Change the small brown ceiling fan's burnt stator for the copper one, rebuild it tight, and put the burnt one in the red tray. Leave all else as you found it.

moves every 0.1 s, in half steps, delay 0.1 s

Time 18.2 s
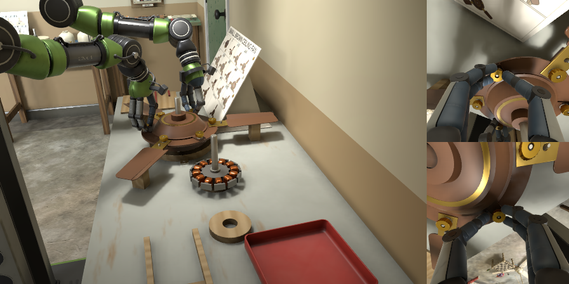C526 R451610502498600495460494409019t500478645i512514647m488515647e398531420 L485610529494600505566508425010t500515643i512489646m488486646e392531535

R497500503500384500500t500530484i500476488m500476488 L499494496497514497500t500503500i500498500m500498500
R497498503503360500500t500531482i500474486m500475487 L496492496499574499500
R496498501503344500500t500531482i500473486m500474486 L496488496500620500500
R494496500504338502500t500530483 L496486496500646500500
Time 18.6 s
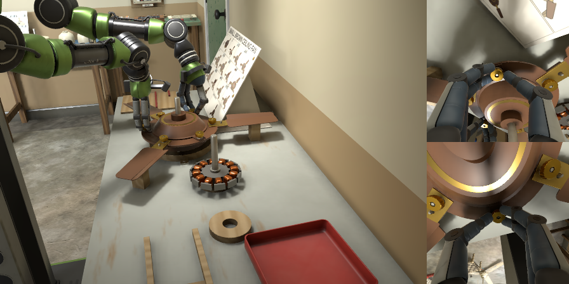C526 R451610502501600493518493402010t500484643i512511645m488512646e401532425 L485610529496600505560506420017t500519643i512486646m488483646e394530536

R494496500503334503500i500475487 L496488496497658500500i500501499
R494498497503334503500 L496492496497662500500i500502499
R496498496500334503500 L496498498497662503500
R496498496500336503500t500527485i500477488m500476488 L496504498499660501500t500503502i500499500m500501500
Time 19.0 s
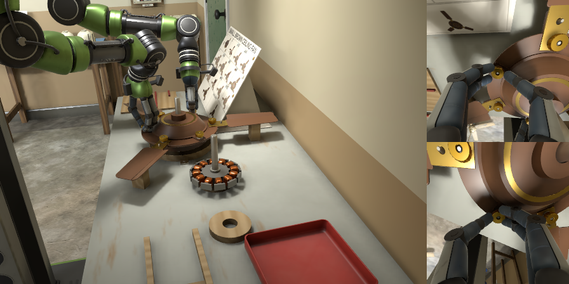C526 R450610502506600497587493451010t500484643i512510645m488512646e408531433 L485608529501600507482507402017t500519643i512486646m488483646e405528536

R496496496500372503500t500513495i500489496m500489496 L494508497497630503500t500500503i500498501m500504501
Rt500499500i500501500m500501500 L494508497498584504500t500504502
Rt500498500i500501500m500502500 L497504497500542503500m500505500
R497498497499488501500t500498500i500502500m500502500 Lt500491497i500506498m500507497
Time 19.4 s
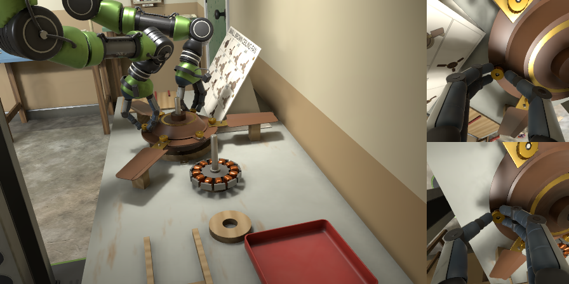C526 R450610502506600501599494513014t500482644i512513646m488514646e412530439 L484610529504600504426505433019t500521645i512484647m488486647e413525536

L497500497t500477490i500517493m500517492
Ri500500499 Lt500467482i500526487m500526486
Lt500469481i500526486m500527485
Rt500502500 Lt500474485i500524488m500525487
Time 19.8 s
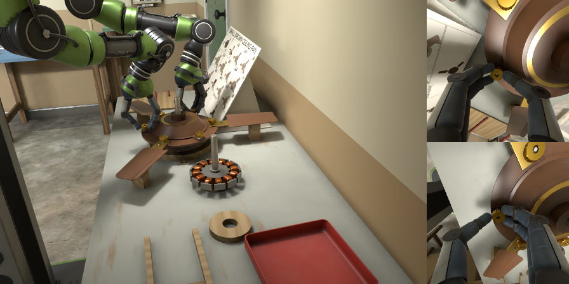C526 R450610502505600501599495516017t500481644i512515646m488515646e412530439 L484610529504600504423505436010t500515643i512486646m488488646e414525535

R499500499500502500500t500503499m500500499 L500498497500498500500t500478489i500522490m500521490
R499496499500534500500i500498499 L500498497500466500500t500477489
R499492501500582500500 L502498496500418500500t500478489
R499488501500624500500t500502500 L504498496500374500500t500479490i500520491m500520491
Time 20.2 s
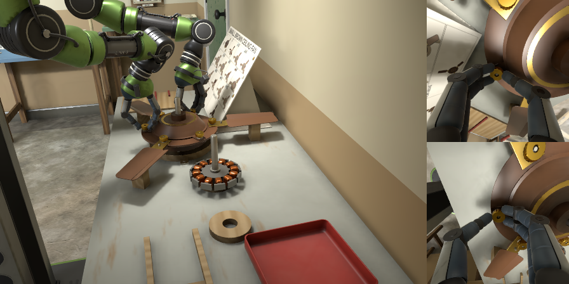C526 R450610502505600500599495509016t500482643i512515646m488516646e412530438 L484610529503600504428506431011t500515643i512487646m488488646e412526536

R499486501500648500500t500503500 L504498496499348499500t500480491i500519492m500518492
R499488501500658500500 L504498496499338499500t500481491i500518492
R501492501501660499500t500503499 L504498499499334499500i500517492m500517492
R501496501503662500500 L504498499499334499500
